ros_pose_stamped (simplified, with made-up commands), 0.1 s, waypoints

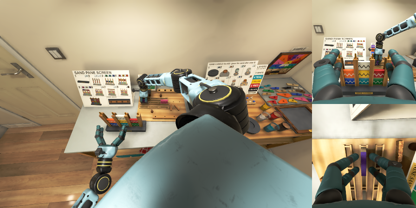R 523 -383 56, 5 5 -100, 65 -76 0, 22, tips 18 -19 131, 19 19 131, -19 19 131, -19 -19 131. L 398 -54 249, 65 -75 8, -75 -66 0, 110, tips 19 63 131, 19 -63 131, -19 -63 131, -19 63 131. Base. Head -49 55. Camera 101 -55 760, 37 -43 -82, -75 -66 0
right_pose: {position: {x: 0.5235, y: -0.3829, z: 0.0558}, orientation: {x: -0.937, y: -0.348, z: -0.032, w: 0.014}}
right_gripper: {position: 0.0221}
right_thumb: {thumb_x: 0.0183, thumb_y: -0.0191, thumb_z: 0.1311}
right_index: {index_x: 0.0186, index_y: 0.0193, index_z: 0.1313}
right_middle: {middle_x: -0.0186, middle_y: 0.0193, middle_z: 0.1307}
right_ring: {ring_x: -0.0186, ring_y: -0.0194, ring_z: 0.1309}
left_pose: {position: {x: 0.3983, y: -0.0541, z: 0.2487}, orientation: {x: 0.615, y: -0.281, z: 0.670, w: 0.305}}
left_gripper: {position: 0.1099}
left_thumb: {thumb_x: 0.0186, thumb_y: 0.0631, thumb_z: 0.1314}
left_index: {index_x: 0.0186, index_y: -0.0630, index_z: 0.1310}
left_middle: {middle_x: -0.0186, middle_y: -0.0632, middle_z: 0.1312}
left_ring: {ring_x: -0.0186, ring_y: 0.0631, ring_z: 0.1309}
base: {forward: 0.0000, left: 0.0000, turn_left: 0.000}
head: {pan: -0.847, tilt: 0.966}

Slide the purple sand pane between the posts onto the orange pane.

right_pose: {position: {x: 0.5232, y: -0.3826, z: 0.0561}, orientation: {x: -0.935, y: -0.352, z: -0.033, w: 0.013}}
right_gripper: {position: 0.0091}
right_thumb: {thumb_x: 0.0183, thumb_y: -0.0119, thumb_z: 0.1311}
right_index: {index_x: 0.0186, index_y: 0.0115, index_z: 0.1313}
right_middle: {middle_x: -0.0186, middle_y: 0.0141, middle_z: 0.1306}
right_ring: {ring_x: -0.0186, ring_y: -0.0129, ring_z: 0.1310}
left_pose: {position: {x: 0.3982, y: -0.0540, z: 0.2488}, orientation: {x: 0.617, y: -0.281, z: 0.668, w: 0.307}}
left_gripper: {position: 0.1096}
left_index: {index_x: 0.0186, index_y: -0.0631, index_z: 0.1306}
left_middle: {middle_x: -0.0186, middle_y: -0.0629, middle_z: 0.1306}
left_ring: {ring_x: -0.0186, ring_y: 0.0628, ring_z: 0.1310}
base: {forward: 0.0003, left: -0.0010, turn_left: 0.001}
head: {pan: -0.841, tilt: 0.957}
